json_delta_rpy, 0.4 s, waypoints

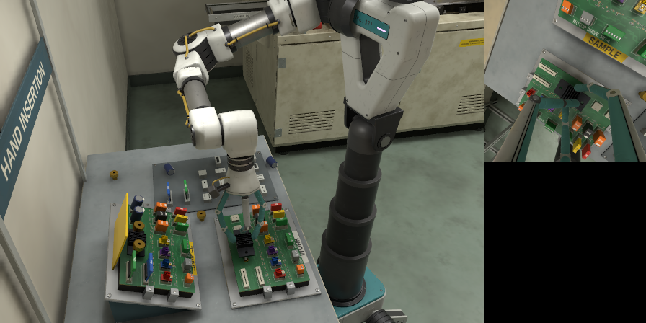R 426 89 78, 5 20 -98, -26 -94 -20, 41, tips 0 26 182, 24 14 200, -24 14 200. Base. Camera 758 748 892, -35 -71 -61, -89 45 -1

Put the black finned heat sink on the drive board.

{"arm": {"position": {"x": -0.2, "y": 0.6, "z": -9.4}, "rotation": {"roll": 0.0, "pitch": 0.0, "yaw": 0.2}, "grip": 0.15, "thumb": {"thumb_x": 0.0, "thumb_y": 0.2, "thumb_z": -0.1}, "index": {"index_x": -13.4, "index_y": -1.5, "index_z": -3.1}, "middle": {"middle_x": 13.2, "middle_y": -1.3, "middle_z": -3.0}}}
